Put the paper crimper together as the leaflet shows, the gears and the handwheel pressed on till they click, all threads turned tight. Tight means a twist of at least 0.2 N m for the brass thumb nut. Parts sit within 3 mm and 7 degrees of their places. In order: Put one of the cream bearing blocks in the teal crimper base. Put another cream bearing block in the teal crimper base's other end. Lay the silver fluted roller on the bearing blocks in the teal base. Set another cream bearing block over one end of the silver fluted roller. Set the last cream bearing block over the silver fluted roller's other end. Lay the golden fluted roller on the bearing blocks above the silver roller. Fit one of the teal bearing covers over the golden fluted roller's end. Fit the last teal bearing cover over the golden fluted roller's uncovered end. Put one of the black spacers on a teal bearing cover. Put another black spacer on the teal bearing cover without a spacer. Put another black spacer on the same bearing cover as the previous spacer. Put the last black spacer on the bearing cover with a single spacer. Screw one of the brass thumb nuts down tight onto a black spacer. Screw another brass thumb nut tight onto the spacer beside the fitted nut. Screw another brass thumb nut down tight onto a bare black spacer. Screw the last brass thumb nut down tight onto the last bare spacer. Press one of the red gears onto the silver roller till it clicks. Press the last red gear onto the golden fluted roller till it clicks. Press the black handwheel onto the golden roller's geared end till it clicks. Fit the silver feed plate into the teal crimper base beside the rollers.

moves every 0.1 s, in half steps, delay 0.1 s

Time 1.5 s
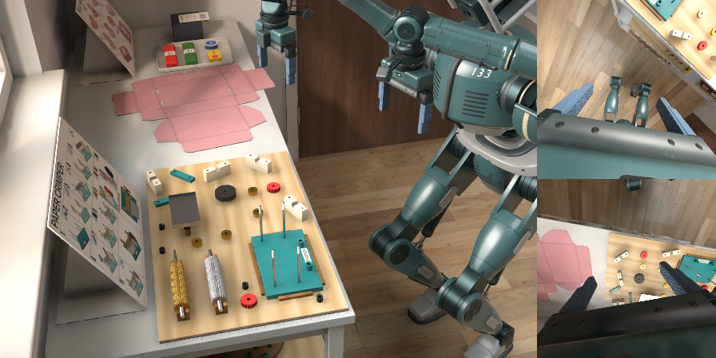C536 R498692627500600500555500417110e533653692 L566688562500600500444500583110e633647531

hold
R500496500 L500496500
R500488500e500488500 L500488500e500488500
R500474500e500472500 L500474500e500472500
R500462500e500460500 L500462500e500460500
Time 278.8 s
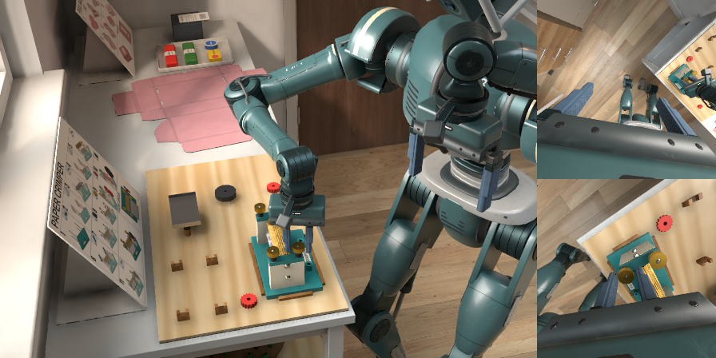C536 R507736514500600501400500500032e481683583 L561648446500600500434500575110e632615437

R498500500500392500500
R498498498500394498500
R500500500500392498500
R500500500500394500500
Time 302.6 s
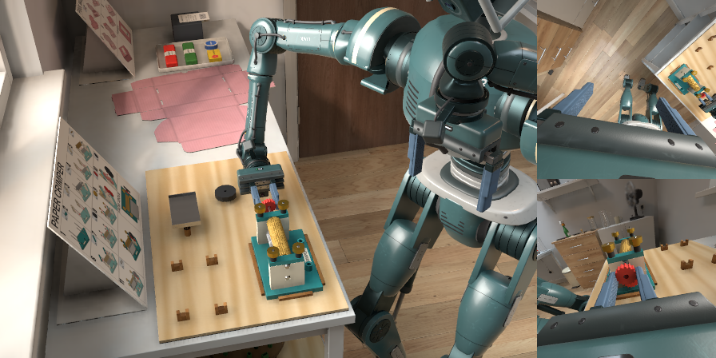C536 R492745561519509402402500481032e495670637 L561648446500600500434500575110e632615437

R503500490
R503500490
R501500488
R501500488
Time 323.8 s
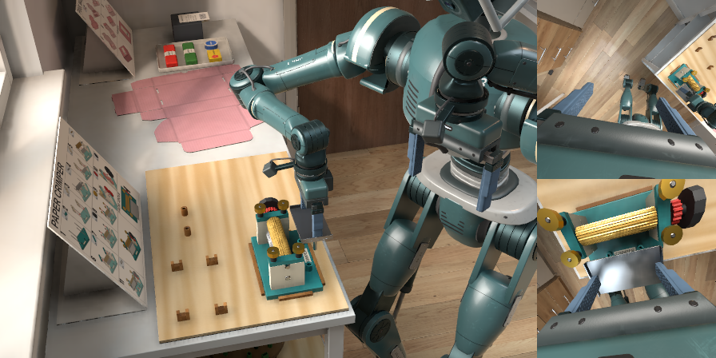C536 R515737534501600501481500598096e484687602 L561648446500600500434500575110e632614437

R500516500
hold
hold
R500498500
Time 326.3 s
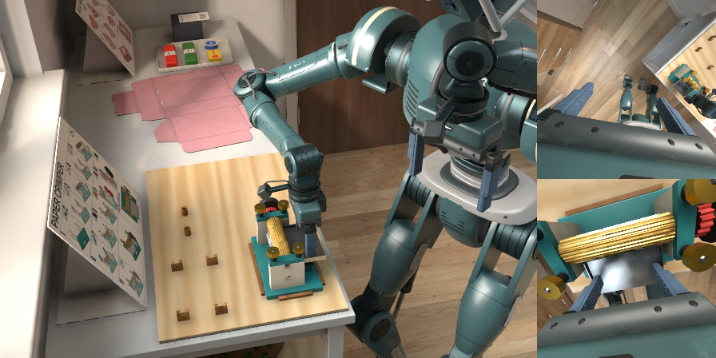C536 R512748533501600500481500598086e486690604 L561648446500600500434500575110e632614437

hold
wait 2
R500478502
R498456504
R493430511
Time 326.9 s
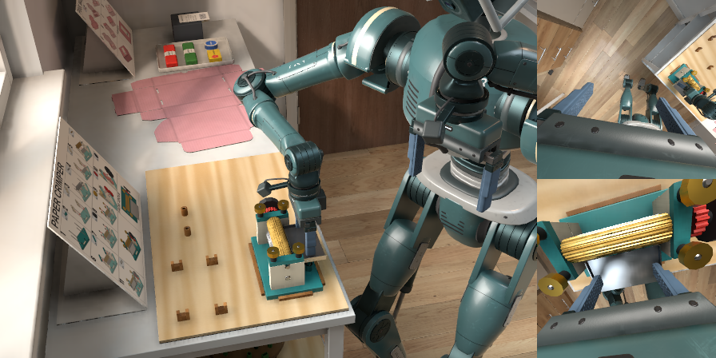C536 R512745534501600500481500598087e485690604 L561648446500600500434500575110e632614437

R488416517
R486408524
R485410526
R485414526e490450523
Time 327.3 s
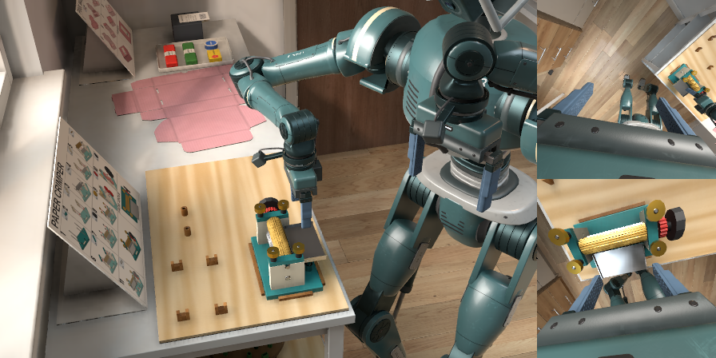C536 R509728537501600500481500598087e483682607 L561648446500600500434500575110e632614437

R486420524
R490438519
R491458513
R495480507
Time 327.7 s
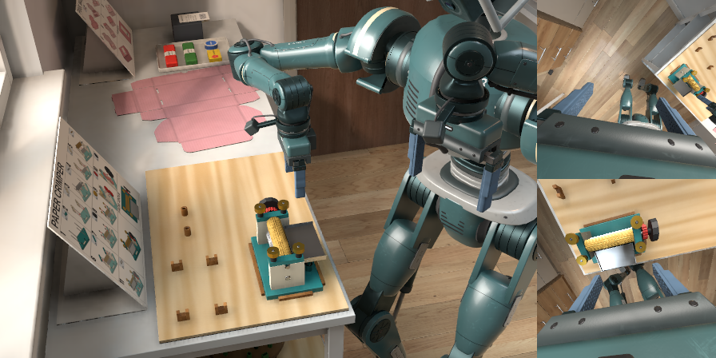C536 R507713542501600500481500598087e482673611 L561648446500600500434500575110e632615437

hold
R500500500
hold
hold
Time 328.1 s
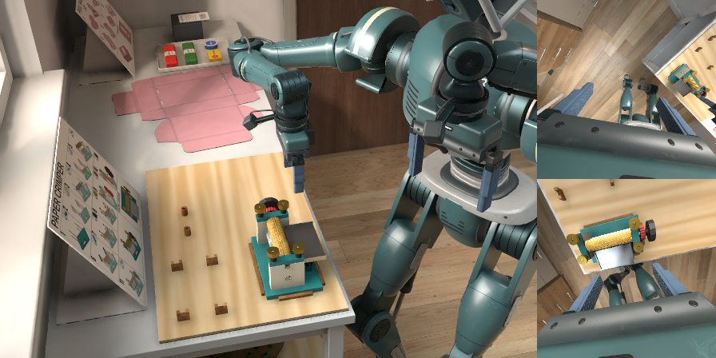C536 R506711542501600500481500598087e482672612 L561648446500600500434500575110e632615437

hold
hold
hold
hold
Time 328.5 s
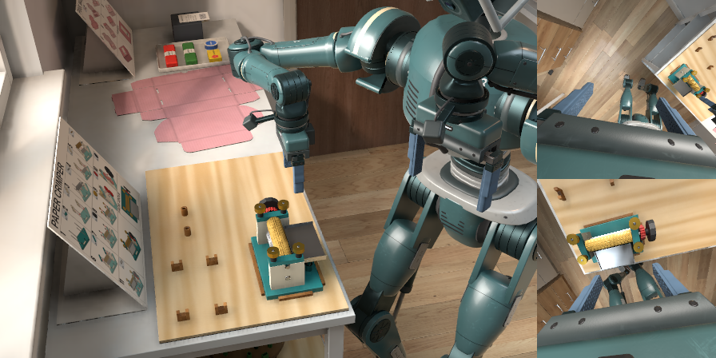C536 R506711542501600500481500598087e482672612 L561648446500600500434500575110e632615437

hold
hold
hold
hold
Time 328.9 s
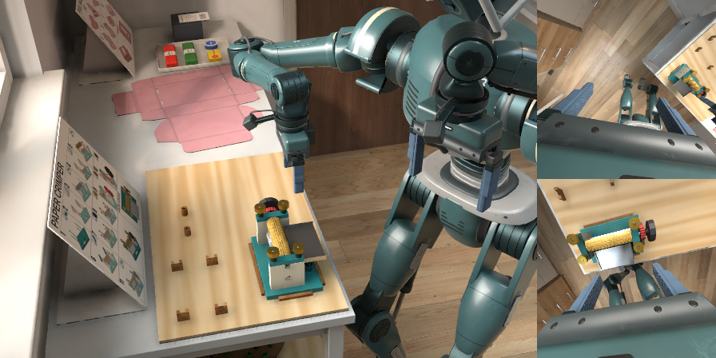C536 R506711542501600500481500598087e482672612 L561648446500600500434500575110e632615437

done
